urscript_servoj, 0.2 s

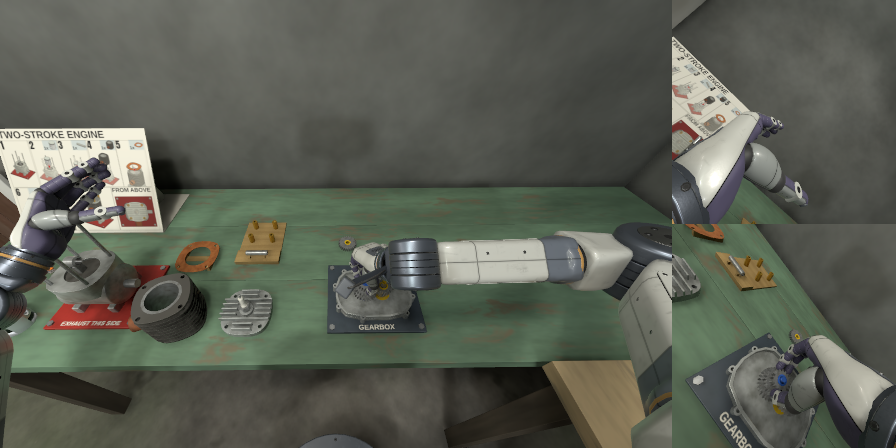R joints 76 42 -92 132 39 -78 73, 440 -69 66, 1 -3 -100, 93 37 0, 29, tips 15 23 124, 24 66 125, 6 68 125, -10 42 56, -22 42 51. L joints -13 35 37 120 103 -28 30, 486 399 299, 61 -78 11, -73 -61 -31, 96, tips 15 12 123, 21 -106 124, 4 -106 125, -13 -107 122, -28 -104 102. Torso joints 599. Base. Camera 132 -1 554, 71 -1 -70, -1 -100 0
servoj([1.3342, 0.7261, -1.6110, 2.2990, 0.6823, -1.3529, 1.2671]) # right
rq_move(178) # right
set_thumb([0.015, 0.023, 0.124]) # right
set_index([0.024, 0.066, 0.125]) # right
set_middle([0.006, 0.068, 0.125]) # right
set_ring([-0.010, 0.042, 0.056]) # right
set_little([-0.022, 0.042, 0.051]) # right
servoj([-0.2224, 0.6083, 0.6493, 2.0985, 1.7965, -0.4957, 0.5315]) # left
rq_move(0) # left
set_thumb([0.015, 0.012, 0.123]) # left
set_index([0.021, -0.106, 0.124]) # left
set_middle([0.004, -0.106, 0.125]) # left
set_ring([-0.013, -0.107, 0.122]) # left
set_little([-0.028, -0.104, 0.102]) # left
set_torso([0.599])
set_base([0.000, 0.000, 0.0000])

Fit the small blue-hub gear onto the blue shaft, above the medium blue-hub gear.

servoj([1.3281, 0.7263, -1.6148, 2.2963, 0.6732, -1.3485, 1.2677]) # right
rq_move(216) # right
set_thumb([0.016, 0.038, 0.121]) # right
set_index([0.023, 0.060, 0.124]) # right
set_middle([0.006, 0.061, 0.123]) # right
set_ring([-0.010, 0.043, 0.056]) # right
set_little([-0.021, 0.041, 0.052]) # right
